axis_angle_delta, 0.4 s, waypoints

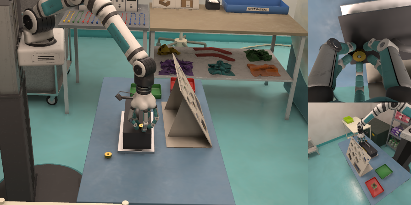R 467 -500 932, 0 0 -100, 94 34 0, 36, tips 0 -26 146, 25 -8 146, 15 21 146, -16 21 147, -25 -8 147. Base. Camera 204 -1991 1802, 18 87 -45, 98 -18 4

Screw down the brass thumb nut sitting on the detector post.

position: 0.0 0.0 -0.1; rotation: 0.00 0.00 1.00 38.3; gripper: 3.6; index: 0.0 0.0 0.0; middle: 0.0 0.0 0.0; ring: 0.0 0.0 0.0; little: 0.0 0.0 0.0
base: 0.0 0.0 0.0
